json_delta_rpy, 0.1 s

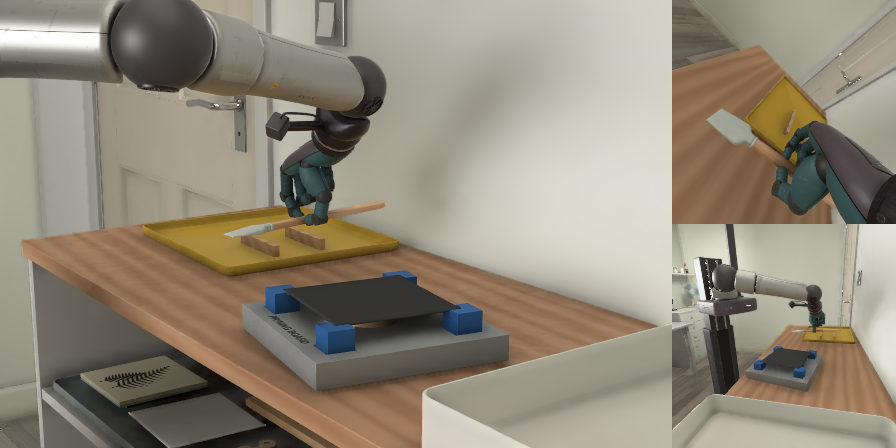R 540 222 80, 6 9 -99, -48 88 5, 4, tips 18 33 106, 19 59 109, 6 45 63, -10 43 56, -22 42 51. Base. Camera 455 -1273 419, 8 97 -22, 100 -8 0

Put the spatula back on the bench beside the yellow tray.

{"arm": {"position": {"x": -0.1, "y": 0.4, "z": -15.5}, "rotation": {"roll": 0.0, "pitch": 0.1, "yaw": 0.1}, "grip": 0.00}}
